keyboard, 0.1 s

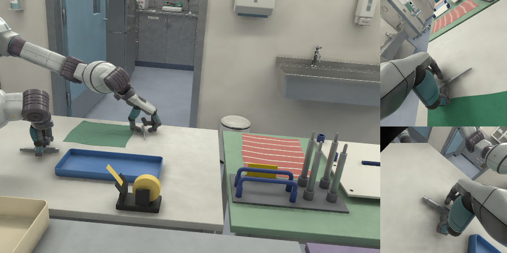R -491 635 1181, -1 100 1, -13 -1 99, 19, tips 24 30 133, 25 86 135, 9 54 93. L -149 638 1425, 0 100 0, -98 0 -18, 14, tips 24 -34 133, 26 -82 135, 8 -54 93. Base. Camera 1459, 3 39 92, 100 -8 0

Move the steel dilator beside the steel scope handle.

R> f4 L> f4 x1
